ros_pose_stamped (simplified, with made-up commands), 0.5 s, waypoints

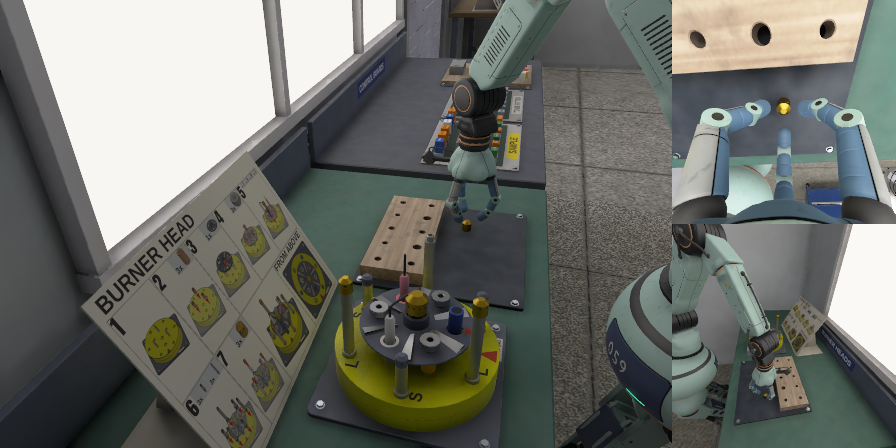R 205 -387 901, 0 0 -100, -84 -54 0, 36, tips 0 -26 147, 22 13 146, -23 13 147. Base. Camera 542 529 1448, -5 -86 -51, -99 9 -5
pose: {position: {x: 0.2053, y: -0.3875, z: 0.9011}, orientation: {x: -0.877, y: 0.480, z: 0.000, w: 0.000}}
gripper: {position: 0.0364}
thumb: {thumb_x: 0.0000, thumb_y: -0.0263, thumb_z: 0.1465}
index: {index_x: 0.0221, index_y: 0.0133, index_z: 0.1461}
middle: {middle_x: -0.0230, middle_y: 0.0134, middle_z: 0.1469}
base: {forward: 0.0000, left: 0.0000, turn_left: 0.000}

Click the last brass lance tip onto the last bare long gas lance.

pose: {position: {x: 0.2054, y: -0.3876, z: 0.8762}, orientation: {x: -0.877, y: 0.480, z: 0.000, w: -0.001}}
thumb: {thumb_x: 0.0000, thumb_y: -0.0267, thumb_z: 0.1462}
index: {index_x: 0.0220, index_y: 0.0131, index_z: 0.1462}
middle: {middle_x: -0.0228, middle_y: 0.0134, middle_z: 0.1469}
base: {forward: 0.0001, left: 0.0000, turn_left: 0.000}
